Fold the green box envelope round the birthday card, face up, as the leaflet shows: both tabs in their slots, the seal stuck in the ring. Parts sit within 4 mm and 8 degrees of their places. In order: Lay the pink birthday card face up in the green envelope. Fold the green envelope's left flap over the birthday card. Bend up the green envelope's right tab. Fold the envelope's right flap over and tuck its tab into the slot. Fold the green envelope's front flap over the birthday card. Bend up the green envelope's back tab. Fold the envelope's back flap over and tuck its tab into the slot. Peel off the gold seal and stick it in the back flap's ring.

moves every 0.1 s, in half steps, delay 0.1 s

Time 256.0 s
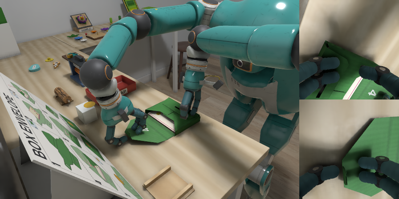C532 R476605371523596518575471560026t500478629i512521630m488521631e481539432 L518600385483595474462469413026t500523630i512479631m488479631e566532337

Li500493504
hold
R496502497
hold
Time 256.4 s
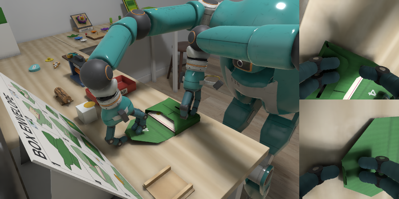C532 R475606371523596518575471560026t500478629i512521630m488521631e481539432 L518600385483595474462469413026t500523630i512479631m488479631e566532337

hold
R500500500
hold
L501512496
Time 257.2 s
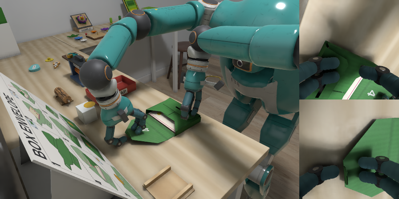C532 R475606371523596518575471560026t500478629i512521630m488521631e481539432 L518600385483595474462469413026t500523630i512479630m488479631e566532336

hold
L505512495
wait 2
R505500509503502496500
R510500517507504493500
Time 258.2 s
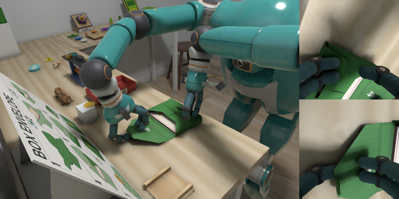C532 R478605375529593522574464556026t500478629i512521630m488521631e479540434 L519600384483595474462469413026t500523630i512479630m488479631e567532335

R520470517507500491500i500495500m500495500
R520466517500500498500t500505500i500495500m500495500 Li500494505
R522468519490500511500t500504500i500495500m500495500
R527470522483500524500t500498500i500495500m500495500e471446565
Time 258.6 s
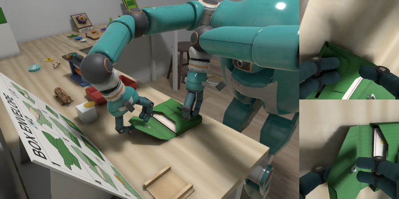C532 R483599379534590526572457555018t500482629i512517630m488517631e478538436 L519600384483595474462469413026t500523630i512479630m488479631e567532335

R535478527478500529500t500499499i500500499m500499499
R540486530478500529500t500501499i500500499m500500499
R539498527478500529500t500502499 Li500493505
R533508523478500527500t500504499i500498500m500498500
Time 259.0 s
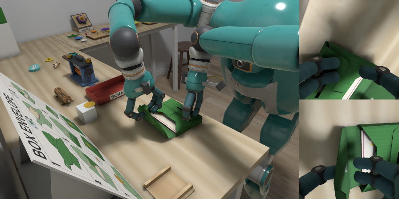C532 R490594385514598512578481559016t500481629i512514630m488514630e472527451 L519600384483595474462469413026t500523630i512479631m488479631e567533335

R526512518481498524500
R519510513485498518500i500498500
R509506505491500509500t500502500i500498500m500498500
Rt500502500
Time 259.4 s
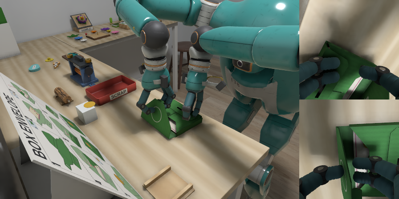C532 R495596389495600496579506560011t500484628i512512630m488512630e471524459 L519600384483595474462469413026t500523630i512479631m488479631e567533335

Ri500498500
R500502500502500500500t500503499m500498499
Ri500498499
Rt500501501i500502501m500501501
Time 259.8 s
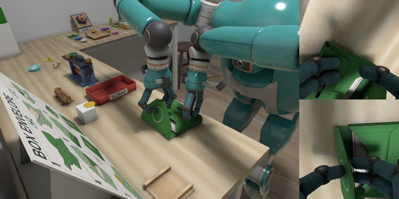C532 R495596389494600496580507560007t500486628i512510630m488511630e471524459 L519600384483595474462469413026t500523630i512479631m488479631e567533335

R500500498i500502501 Li500492505
hold
Rt500501501
Ri500499500m500498500
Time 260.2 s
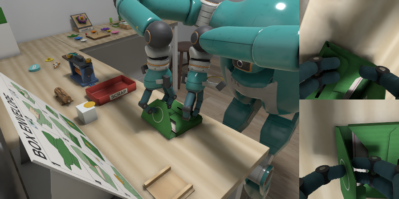C532 R495596389494600496580507560008t500486630i512512630m488512631e471524459 L519600384483595474462469413026t500523630i512479631m488479631e567533335

Ri500495500m500495500
hold
Rt500500499i500495500m500495500
Rt500501499i500501500m500500499
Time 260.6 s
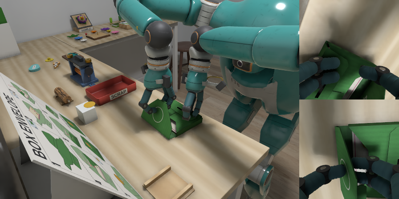C532 R495596389494600496580507560003t500487630i512508630m488508631e471524459 L519600384483595474462469413026t500523630i512479631m488479631e567533335

R504504503t500503498i500500499m500499499e502494498
R507508507t500505497i500498498m500498498
R507508507500502500500t500507497i500496498m500496498
R503506504t500506497
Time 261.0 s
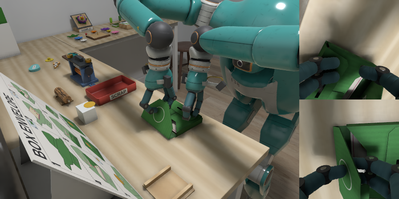C532 R496597389494600496580507560002t500488629i512507630m488507630e471523459 L519600384483595474462469413026t500523630i512479631m488479631e567532335

R503496504t500507497i500496498
R507480505m500495497
R513474508
R519476511
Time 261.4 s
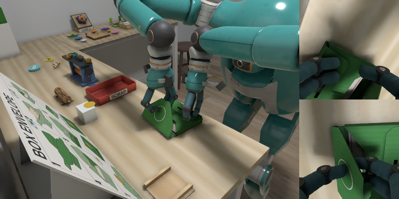C532 R497595390494600496580507559002t500488629i512508630m488507630e471522459 L519600384483595474462469413026t500523630i512479631m488479631e567532335

R517484510 L501510496
Rt500506497
R504498501t500502499i500498499m500498499
Rt500499500i500501500m500501500
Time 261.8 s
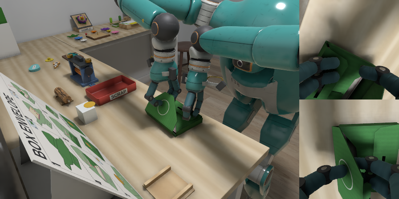C532 R500592392494600496580507559002t500488629i512508630m488507630e471520461 L519600384483595474462469413026t500523630i512479631m488479631e567532335

Rt500498500i500502500m500502500
Rt500497500i500503500m500503500
Rt500496500i500504500m500504500
Rt500490501i500510500m500511500 Li500492504
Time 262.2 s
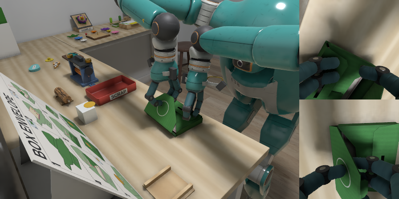C532 R500592392494600496580507560006t500486630i512509630m488509631e471520461 L519600384483595474462469413026t500523630i512479631m488479631e567532335

Rt500487500i500512500m500513500
Rt500488500m500510500
Rt500494499 Li500493504
Rt500501500
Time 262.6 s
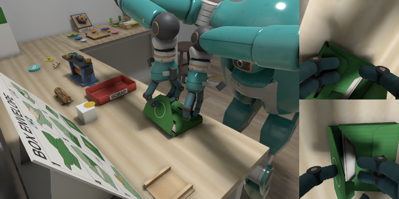C532 R500592392494600496580507560032t500472630i512521630m488521631e471520461 L519600384483595474462469413027t500523630i512478631m488479631e567532335

Rt500503500
Rt500503500
hold
Rt500499500i500502500m500502500
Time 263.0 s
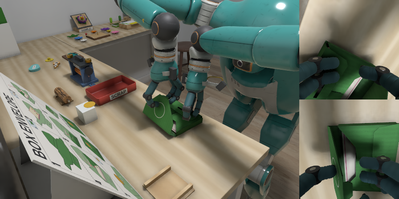C532 R500592392494600496580507560031t500474630i512522630m488522631e471520461 L519600384483595474462469413027t500523630i512478631m488479631e567532335

R487490490503500494500
R472474480510500487500
R465460475517500480500
R467448475522500473500t500501500 L502512498
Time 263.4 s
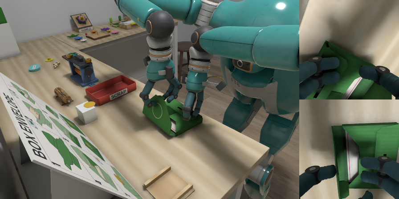C532 R496588390501600501580499560034t500473630i512524631m488524631e472521458 L519600384483595474462469413027t500523630i512478631m488479631e567532335

R462460471522500471500e514502455 Li500494505
R451484461520500472500
R445506458517500478500 Li500493505
R448518463512500483500
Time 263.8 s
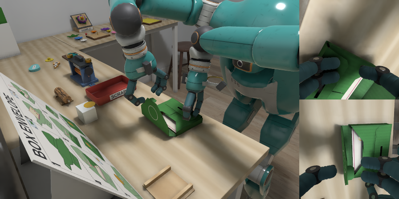C532 R489581384520597515578475558033t500474630i512524631m488524631e474522450 L519600384483595474462469413026t500523630i512479631m488479631e567533335

R465514475507502493500
R485506488502502498500
hold
hold
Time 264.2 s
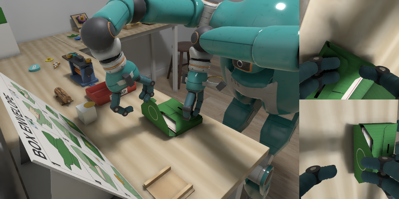C532 R482584379528594521575465556033t500474630i512524631m488524631e477528440 L519600384483595474462469413026t500523630i512479631m488479631e567533335

R501530506507502491500
R508558513515504480500 Li500492505
R529560526517502478500e495542495
R546544536512502483500e485522520
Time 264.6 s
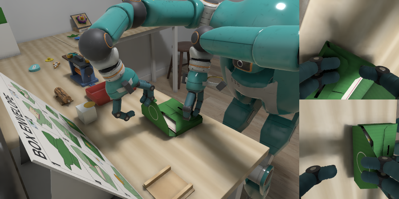C532 R483590380535590525573457553033t500474630i512524631m488524631e477533438 L519600384483595474462469413026t500523630i512479631m488479631e567533335

R548542535508502489500e484516528
R537542527505500493500 L501510496
R528536520
R520526515498500500500 L501512496i500492504
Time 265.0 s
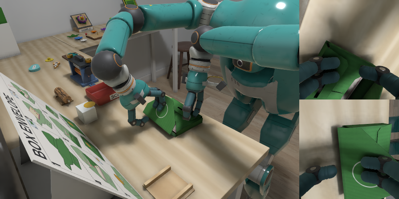C532 R494600388544584532569446549033t500474630i512524631m488524631e474538443 L519600384483595474462469413026t500523630i512479631m488479631e567532335

R519512513497500504500
R519502513497500506500m500501500
R511498506
hold
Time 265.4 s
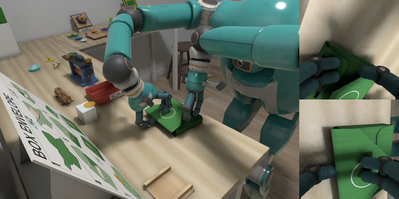C532 R497602391541586530570449550033t500474630i512524630m488524630e473538446 L519600384483595474462469413026t500523630i512479631m488479631e567532335

hold
R502502502495500505500
R504504503493500509500t500501499
R502502502493500509500
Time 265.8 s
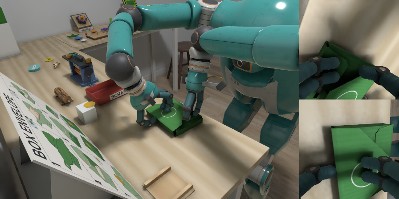C532 R498602391540587529571451551034t500474630i512524630m488525630e472537448 L519600384483595474462469413026t500523630i512479630m488479631e567532335

R502504502495500507500i500501500
R502504502495500507500t500502500 L500512498
R500502500495500507500
R500502500
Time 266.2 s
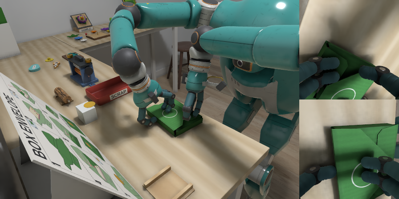C532 R498602392533591524574459553034t500474629i512525630m488525630e471535450 L519600384483595474462469413026t500523630i512479630m488479631e567532335

R500502500497500504500m500499500
R502502500497500504500e499492504
R502502502497500504500i500499500e499490504
R502502502497500504500
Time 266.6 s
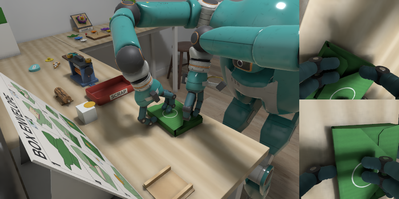C532 R498603392531593522575462554033t500474629i512525630m488525630e471534451 L519600384483595474462469413026t500523630i512479630m488479631e567532335

R502502500497500504500
R500502500497500504500 Li500492505
R500504500497500504500m500499501 L500510498
R500504500497500504500t500502500
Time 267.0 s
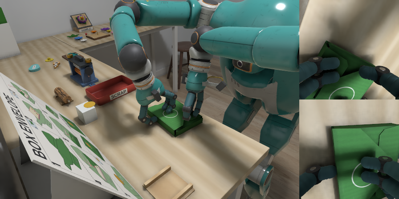C532 R498603392528594520576465554033t500474630i512524630m488525630e471533452 L519600384483595474462469413026t500523630i512479630m488479631e567533335

R500504500497500504500
R500504500497500504500 L500512498
R500506500497500504500
Rt500502499i500500501
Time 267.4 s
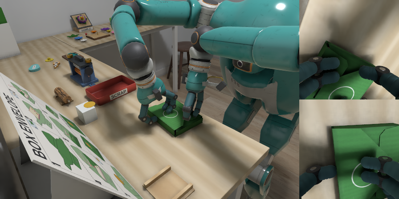C532 R498603392526595518577468555033t500474630i512524630m488524630e471532453 L519600384483595474462469413026t500523630i512479630m488479631e567533335

Li500492506
hold
Rm500500501
R500504500i500501501 L501510496
R498496500 L501500496
R494484499500500502500t500501499i500497501m500497501 L503490496t500504500i500487505m500496500
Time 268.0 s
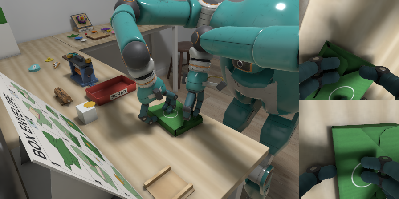C532 R498602392525595518577469555033t500475630i512525631m488525631e471532453 L519599383483595474462469413027t500523630i512478632m488479631e568532335

R482466498495500507500t500505497i500496498m500496498 L510472489t500506500i500484503m500493500
R464454501490500513500t500510496i500491496m500492496 L519458480i500487500m500494500
R438454512481498524500t500512494i500490495m500490495e495458552 L527454463502508498500i500500497
R414460523471494534500t500497502i500500501m500500501 L531460450507516493500i500507496
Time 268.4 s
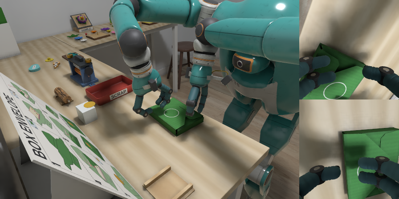C532 R492595392518598513579478557020t500482627i512519628m488519628e470529456 L522593380482595474461469413042t500528630i512464635m488473631e570529333

R406464526468494540500t500494504i500504503m500504503 L525470449510524489500t500501500
R402468527468496542500 L515480451510528485500i500505498
R402478527468496542500 L510486455512530485500i500502499
R399490529468494542500 L510488455512530485500
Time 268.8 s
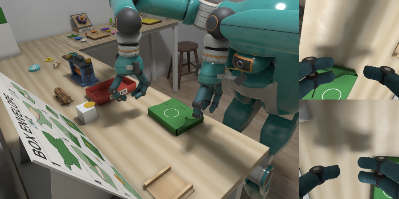C532 R471588397488599489578516560025t500478629i512520630m488520630e469522474 L527587370487598484444480420040t500529629i512472631m488472631e584527324

R399500529466494542500i500501500e506508592 L510488455512530485500
R402504527466494542500 L510486455510530485500
R414504525471496536500 L510486455510528485500
R431504519478496529500 L510488459510526485500
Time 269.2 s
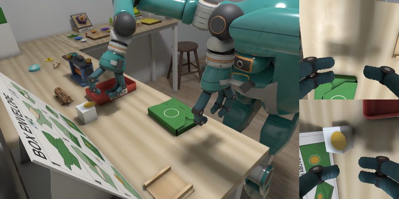C532 R446587403458583463563556553026t500478630i512521631m488521631e470525498 L530583359497600497424495435040t500529630i512472631m488472631e594529318

R460502511487498519500 L505494474507518493500
L501498492502506498500
L500500500
hold
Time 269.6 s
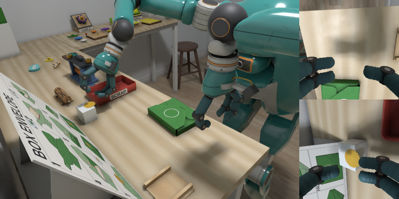C532 R441587404452577458558564551026t500478630i512521631m488521631e471526502 L531582356500600500419500441040t500529630i512472631m488472631e595529317

hold
hold
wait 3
R496524497
R491546495
